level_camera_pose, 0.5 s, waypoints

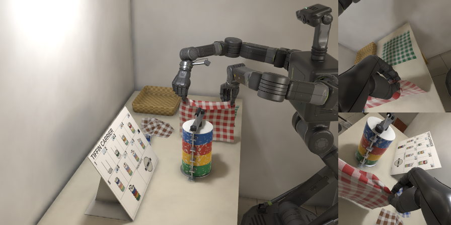R 72 726 1627, 0 100 0, -36 0 -93, 0, tips 17 38 123, 18 52 124, 6 45 63, -10 43 56, -22 42 51. L 300 727 1582, 0 100 0, 5 0 -100, 0, tips 15 -42 122, 21 -54 125, 5 -53 125, -12 -49 122, -28 -50 110. Base. Camera 954, 0 44 90, 100 0 0
R518681657500600500464500407000t500500500i500500500m500500500r500500500l500500500 L575682645500600500505500400000t500500500i500500500m500500500r500500500l500500500 B500500500

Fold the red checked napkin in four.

R518680657500600500464500407000t500518493i502484493 L575679646501600500505500400000t502486494i499512495m500504499
